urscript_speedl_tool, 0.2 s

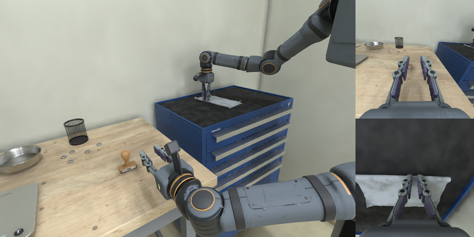R 153 326 1092, 0 100 0, -66 0 75, 12. L -84 286 444, -54 0 84, 84 -9 53, 30. Camera 416, -2 38 92, 100 5 0

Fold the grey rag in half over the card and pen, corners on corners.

speedl(in_tool([0.000, 0.000, 0.000, 0.00, 0.00, 0.00]), a=5) # right
rq_move(225) # right
speedl(in_tool([0.000, 0.000, 0.000, 0.00, 0.00, 0.00]), a=5) # left
rq_move(182) # left
